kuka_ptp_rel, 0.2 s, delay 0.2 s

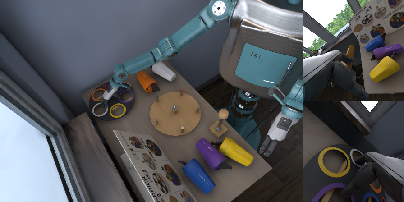R joints 30 38 17 42 31 -46 -12, 474 -648 17, 0 0 -100, 87 -49 0, 89, tips 14 -5 125, 21 100 126, 4 99 126. L joints 16 -8 -19 136 -16 -115 8, 389 129 220, -1 0 -100, -100 0 1, 96, tips 15 12 123, 21 -106 124, 4 -106 125. Torso joints 420. Base. Camera 842 -7 1015, -41 -38 -83, -53 84 -12

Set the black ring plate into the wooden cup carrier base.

R: PTP_REL {A1 -0.84, A2 0.49, A3 0.29, A4 3.10, A5 -0.32, A6 -2.42, A7 1.46}
R: GRIP(73.4)
L: PTP_REL {A1 0.05, A2 -0.03, A3 -0.04, A4 -0.13, A5 -0.04, A6 0.04, A7 0.03}
